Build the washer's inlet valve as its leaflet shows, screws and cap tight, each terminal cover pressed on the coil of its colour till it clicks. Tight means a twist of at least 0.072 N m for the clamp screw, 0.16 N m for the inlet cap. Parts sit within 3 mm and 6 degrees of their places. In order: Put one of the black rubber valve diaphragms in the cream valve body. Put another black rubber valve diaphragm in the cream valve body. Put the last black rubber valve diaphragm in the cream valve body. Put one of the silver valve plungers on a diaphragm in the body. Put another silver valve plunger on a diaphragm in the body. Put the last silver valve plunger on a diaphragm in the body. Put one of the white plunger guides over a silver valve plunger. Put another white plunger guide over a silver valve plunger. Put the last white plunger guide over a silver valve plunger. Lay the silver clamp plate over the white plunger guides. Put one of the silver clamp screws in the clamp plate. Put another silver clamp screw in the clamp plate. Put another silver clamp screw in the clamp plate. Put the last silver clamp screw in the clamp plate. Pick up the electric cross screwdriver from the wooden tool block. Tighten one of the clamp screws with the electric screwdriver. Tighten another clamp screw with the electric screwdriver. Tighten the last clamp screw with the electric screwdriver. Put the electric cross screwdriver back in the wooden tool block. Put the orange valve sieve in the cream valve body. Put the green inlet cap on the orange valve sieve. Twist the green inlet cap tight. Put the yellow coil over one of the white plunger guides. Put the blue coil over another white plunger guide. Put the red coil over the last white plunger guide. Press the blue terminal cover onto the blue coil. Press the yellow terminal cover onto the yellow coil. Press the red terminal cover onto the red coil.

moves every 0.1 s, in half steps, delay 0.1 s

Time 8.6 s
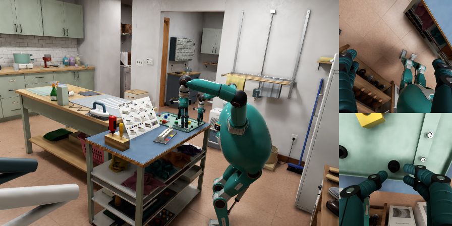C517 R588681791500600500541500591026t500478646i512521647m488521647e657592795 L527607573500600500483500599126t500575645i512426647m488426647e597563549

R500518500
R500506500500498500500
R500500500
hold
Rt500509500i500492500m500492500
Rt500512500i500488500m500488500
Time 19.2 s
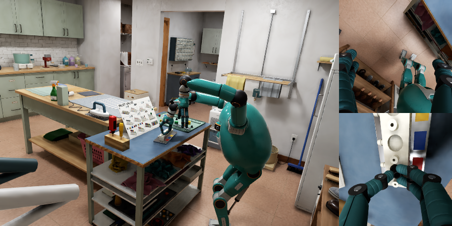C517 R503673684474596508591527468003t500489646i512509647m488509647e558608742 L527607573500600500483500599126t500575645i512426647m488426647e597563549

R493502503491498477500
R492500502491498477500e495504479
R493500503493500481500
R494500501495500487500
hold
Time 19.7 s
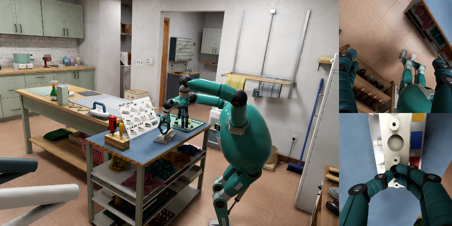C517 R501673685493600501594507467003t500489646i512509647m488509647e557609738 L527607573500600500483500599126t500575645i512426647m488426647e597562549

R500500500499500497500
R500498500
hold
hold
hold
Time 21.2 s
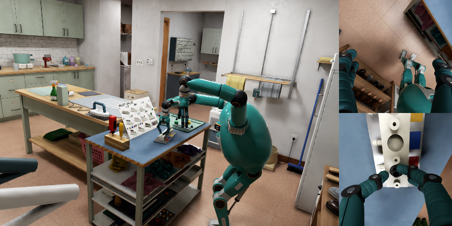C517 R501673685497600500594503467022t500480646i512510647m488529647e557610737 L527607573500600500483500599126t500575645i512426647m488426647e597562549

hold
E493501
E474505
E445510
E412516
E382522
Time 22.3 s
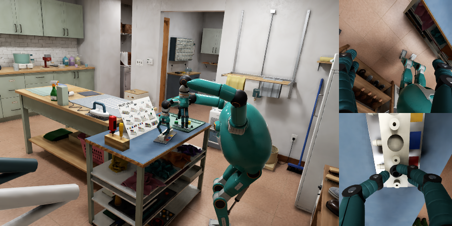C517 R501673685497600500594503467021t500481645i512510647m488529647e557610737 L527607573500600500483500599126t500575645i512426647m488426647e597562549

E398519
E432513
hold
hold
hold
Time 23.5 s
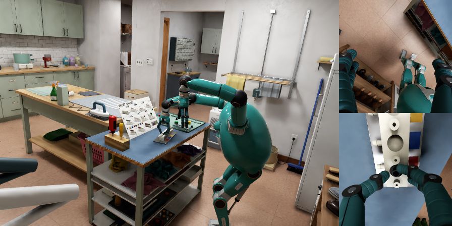C517 R501672685497600500594503467022t500481645i512512647m488528647e557609737 L527607573500600500483500599126t500575645i512426647m488426647e597562549

R551470565501506499500i500504500
R566484586500506497500e541480604
R574494595499506499500e554486612
R578500597500508497500e563490606
R578500597500510497500e571492601
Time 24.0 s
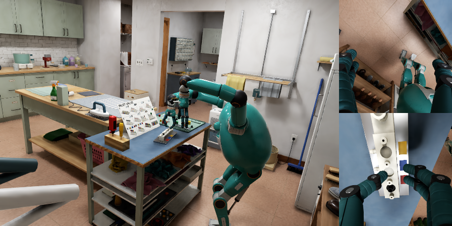C517 R515664702496600501593504463026t500478646i512521647m488521647e566604759 L527607573500600500483500599126t500575645i512426647m488426647e597563549

R577502598500510497500e577492592
R577502598499508496500e584492585
R576496597500508497500e590490577
R578500597500510497500e599486569
R577500598500510497500
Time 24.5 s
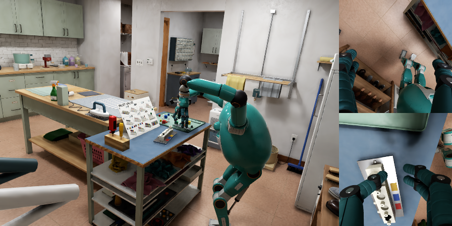C517 R535664729497600501589503455026t500478646i512521647m488521647e587601784 L527607573500600500483500599126t500575645i512426647m488426647e597563549

R576498597500508497500
R577506595500508497500
R573498594499508499500
R569498586500508497500
R560500578501506499500
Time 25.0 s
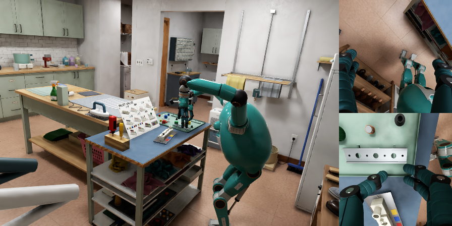C517 R555664755498600500585501448026t500478646i512521647m488521647e618597797 L527607573500600500483500599126t500575645i512426647m488426647e597562549

R551506565500504500500
R543514553499504499500
R527526535
R512532519501502499500
R503522506
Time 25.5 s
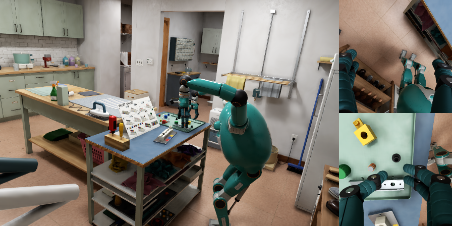C517 R568667771500600500583500444026t500478646i512521647m488521647e637593798 L527607573500600500483500599126t500575645i512426647m488426647e597562549

hold
hold
R500500500
R500504500
R499524499
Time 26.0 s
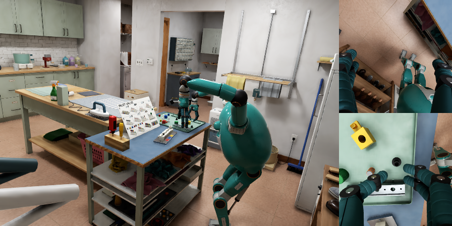C517 R568670772500600501583501444026t500478646i512521647m488521647e636594798 L527607573500600500483500599126t500575645i512426647m488426647e597562549

R499544499
R499552499
R499550499
R500544500
R500534500
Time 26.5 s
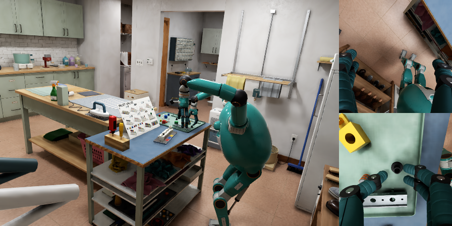C517 R568681771500600500583500444026t500478646i512521647m488521647e633596799 L527607573500600500483500599126t500575645i512426647m488426647e597562549

R499516501
hold
R500500500
hold
Rt500509500i500491500m500492500
Rt500512500i500489500m500488500
Ri500490500
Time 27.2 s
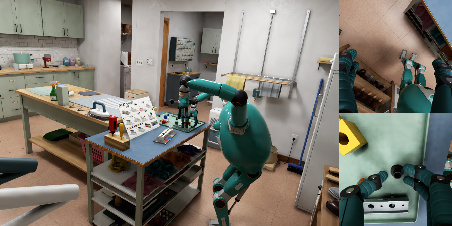C517 R568684772500600500583500444023t500479646i512519647m488520647e632598799 L527607573500600500483500599126t500575645i512426647m488426647e597562549

hold
hold
Rt500503499i500497499m500496499
Rt500504499i500496499m500495499
Rt500505498i500495498m500495498
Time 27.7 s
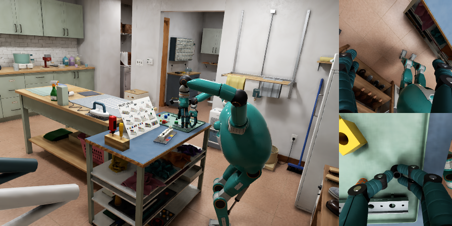C517 R568684771500600500583500444005t500488646i512511647m488510647e632598799 L527607573500600500483500599126t500575645i512426647m488426647e597562549

Rt500506498i500495498m500495498
Ri500495498
Rt500507497
hold
hold
R500476497
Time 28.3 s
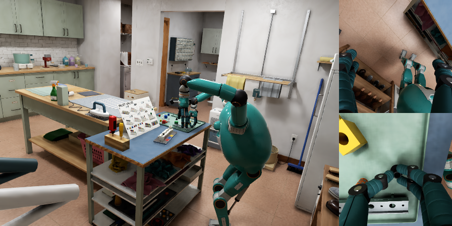C517 R568684772500600500583500444003t500489646i512510647m488509647e632598799 L527607573500600500483500599126t500575645i512426647m488426647e597562549

R495452489
R480450456500498500500
R464462421
R451474397e411516491
R446480388e396514483
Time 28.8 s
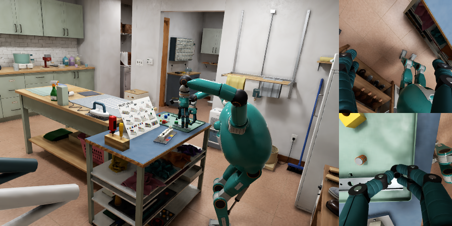C517 R563674760499600500583501445003t500489645i512510647m488509647e627598799 L527607573500600500483500599126t500575645i512426647m488426647e597562549

R446482386500498500500e387514472
R446482386e386514462
R449486386499498499500e385514449
R446486386e391510441
R446484386499498501500e397504430
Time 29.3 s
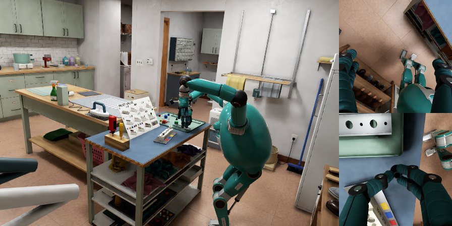C517 R549670729500600500584500446003t500489645i512510647m488509647e597602790 L527607573500600500483500599126t500575645i512426647m488426647e597563549

R447484387e404500420
R450484393499498501500
R454484400
R461490413
R466490430
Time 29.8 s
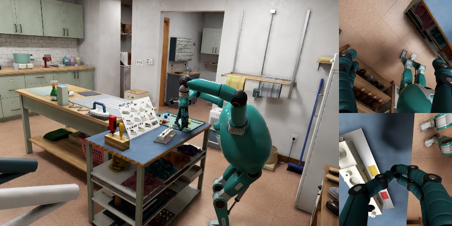C517 R536666700500600500585500447003t500489645i512510647m488509647e572603769 L527607573500600500483500599126t500575645i512426647m488426647e597562549

R481494460
hold
R500500500
hold
R500500500500498500500
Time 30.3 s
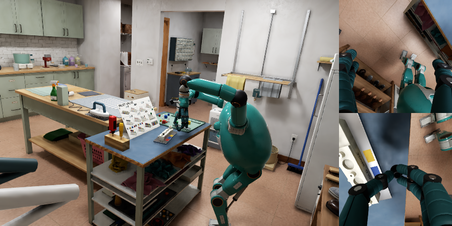C517 R533664693500600499585500447003t500489645i512510647m488509647e566603760 L527607573500600500483500599126t500575645i512426647m488426647e597563549

hold
B501498502
B506493507
B513486516
B520479524
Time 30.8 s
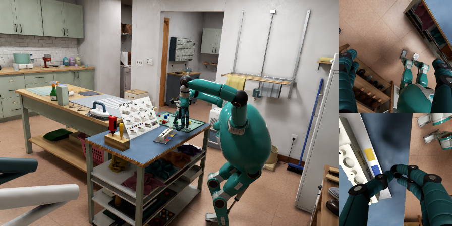C517 R531664693499600500586500449003t500489645i512510647m488509647e565603760 L528607573500600500481500598126t500575645i512426647m488426647e597563550

B525473530
B528469533
B529468535
B529469535
B527471533
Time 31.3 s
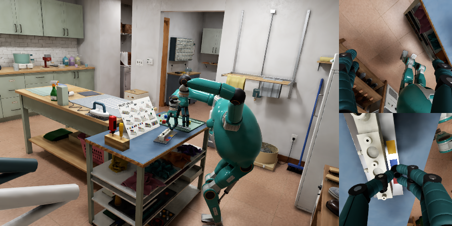C517 R516664697500600499591500459003t500489645i512510647m488509647e543603767 L527607578500600500470500595126t500575645i512426647m488426647e599563562

B523475528
B517481522
B511488514
hold
hold
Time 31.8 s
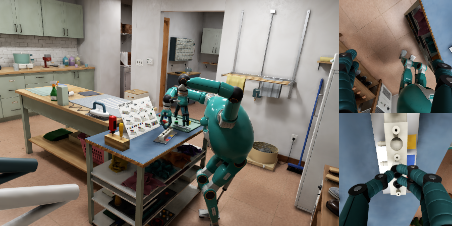C517 R505665698500600499594500467003t500489645i512510647m488509647e525603771 L526607581500600500462500593126t500575645i512426647m488426647e599563572

hold
hold
hold
hold
hold
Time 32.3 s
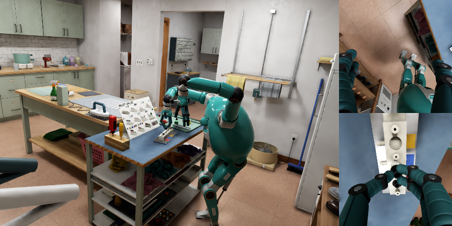C517 R506665698500600499594500467003t500489645i512510647m488509647e525603771 L526607580500600500462500593126t500575645i512426647m488426647e599563572

hold
R502508496504500510500
R504518495508500521500
R506522494508500525500
R504520495508500525500
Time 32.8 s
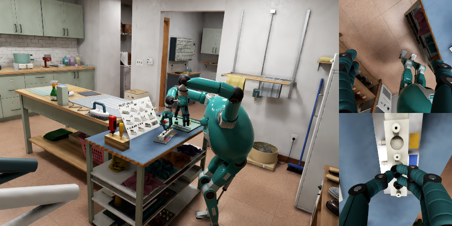C517 R506667697490599503594510467003t500489645i512510647m488509647e524603770 L526607580500600500462500593126t500575645i512426647m488426647e599563572

R504520495509500523500
R503518498508500521500
R502516499506500513500
R502512499
R504506500
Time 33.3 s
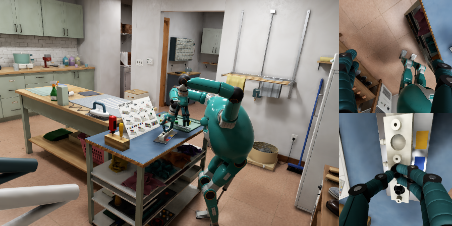C517 R506672697473596509591528468003t500489645i512510647m488509647e523603766 L526607580500600500462500593126t500575645i512426647m488426647e599563572

R506502499
R503502498
R502502499499500498500
R498502501495500489500
R494502501492500479500
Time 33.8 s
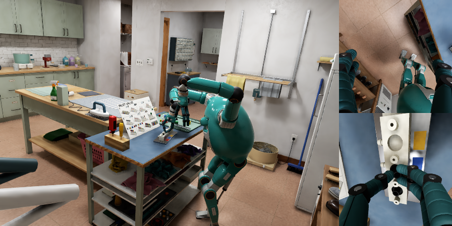C517 R507672696475596508591527468003t500489645i512510647m488509647e523603765 L526607580500600500462500593126t500575645i512426647m488426647e599563572

R492502502490500476500
R492502502491500477500
R494500501493500481500
R494500501496500486500
R497500502498500492500
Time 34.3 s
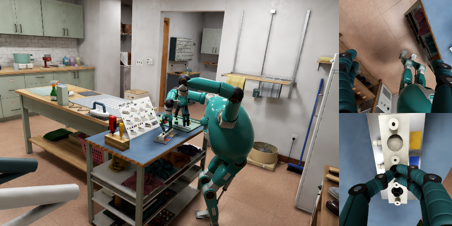C517 R506673697494600501594506467003t500489645i512510647m488509647e523607769 L526607580500600500462500593126t500575645i512426647m488426647e599563572

hold
hold
hold
Rt500487500i500500501m500512500
Rt500484499i500500501m500510498
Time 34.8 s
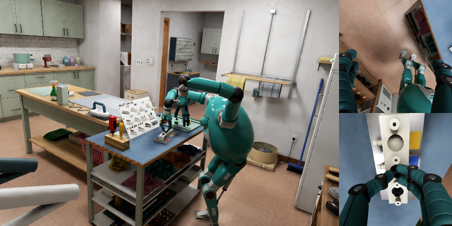C517 R506673697497600501594503467003t500489645i512510647m488510647e524607770 L526607580500600500462500593126t500575645i512426647m488426647e599563572

Rt500485498i500500499m500510498
Rt500495499i500500499m500514499
Rt500504501m500512502
Rt500506501
Rt500505501m500503501
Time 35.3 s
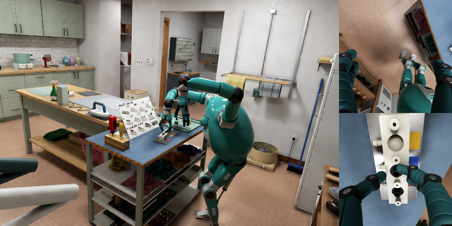C517 R506673697497600501594504467025t500477645i512510646m488528646e524607770 L526607580500600500462500593126t500575645i512426647m488426647e599563572

hold
hold
Rt500501500
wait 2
R501476502500504500500t500497500i500512500m500492500
R505450509500510500500e507464507
R519442540500524500500m500493500
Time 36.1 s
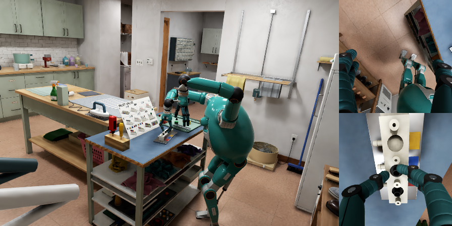C517 R506671697497600501594503466022t500480645i512512646m488528647e524606770 L526607580500600500462500593126t500575645i512426647m488426647e599563572

R535450572499542498500
R547458596499556498500
R552462604499564498500
R555466609499570498500
R555466609499574498500e585470598
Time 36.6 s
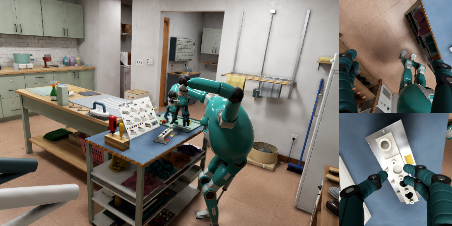C517 R515658717497600501573503431026t500478645i512521646m488521647e534597789 L526607580500600500462500593126t500575645i512426647m488426647e599563572

R555466609501576497500e597470591
R553464610499578498500e610476585
R553466610498576497500e622482578
R552464609499572498500
R551468600499564498500
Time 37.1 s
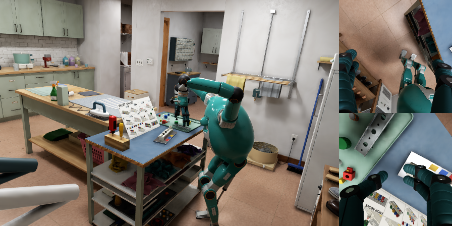C517 R529649747498600501511501401026t500478645i512521646m488521647e562590814 L526607580500600500462500593126t500575645i512426647m488426647e599563572

R547470593499556498500
R541474583499544498500
R533478569502534499500
R519488540502520499500
R506496513
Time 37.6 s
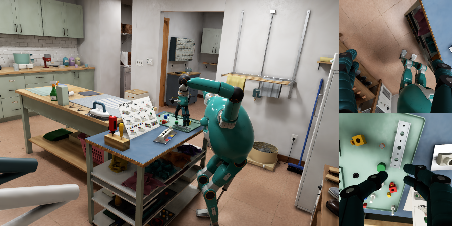C517 R541641770499600500464500407026t500478645i512521646m488521647e593591824 L526607580500600500462500593126t500575645i512426647m488426647e599563572

R498500501
hold
B499501499
B493504489
B482510471
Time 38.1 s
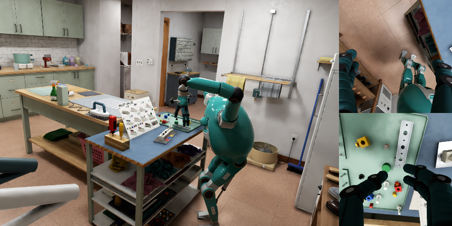C517 R542641772500600501461500408026t500478645i512521646m488521647e595591824 L526607580500600500462500593126t500575645i512426647m488426647e599563572

B471517454
B465521446
B465521447
B472517457
B485510475
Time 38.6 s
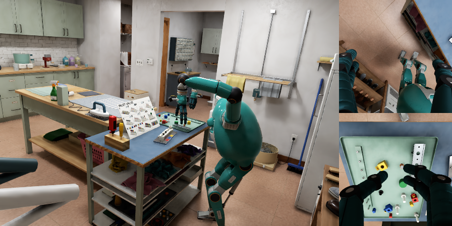C517 R571640775499600501447500415026t500478645i512521646m488521647e631591818 L525607588500600500477500597126t500575645i512426647m488426647e595562568

hold
hold
hold
hold
hold
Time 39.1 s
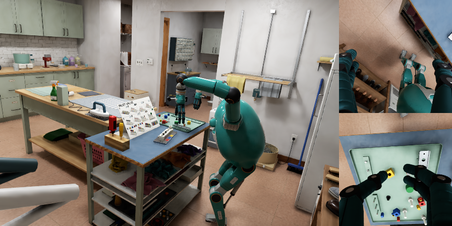C517 R577641775500600501443501418026t500478645i512521646m488521647e640591815 L523607590500600500482500598126t500575645i512426647m488426647e594563567

hold
hold
R479502522
R459504547
R440520567
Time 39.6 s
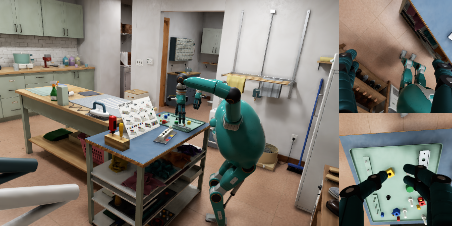C517 R576641776500600501443500418026t500478645i512521646m488521647e640591815 L524607590500600500482500598126t500575645i512426647m488426647e594563567

R429538580
R423548588
R420550591
R419550589
R422548586501498501500
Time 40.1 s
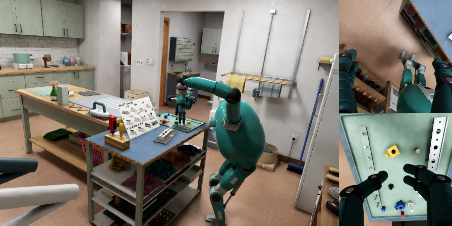C517 R557650797500600500443500418026t500478645i512521646m488521647e630592816 L524607590500600500482500598126t500575645i512426647m488426647e594563567

R428546581
R434542575
R444542563e445518494
R454542548e455514493
R472540529
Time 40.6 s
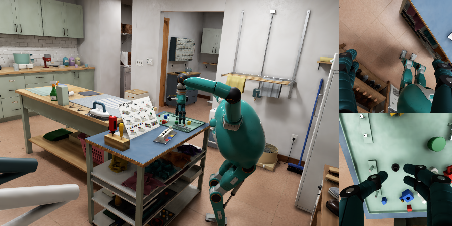C517 R539662818501600499444500417026t500478645i512521646m488521647e613598815 L524607590500600500482500598126t500575645i512426647m488426647e594563567

R487538515
R497526506
hold
hold
hold
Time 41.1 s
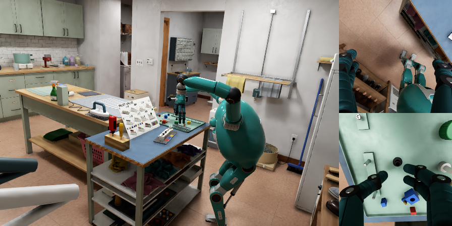C517 R534670822500600500444500417026t500478645i512521646m488521647e608600815 L524607590500600500482500598126t500575645i512426647m488426647e594562567

R499522499
R497544497
R497554497500502500500
R499548499
R500540500
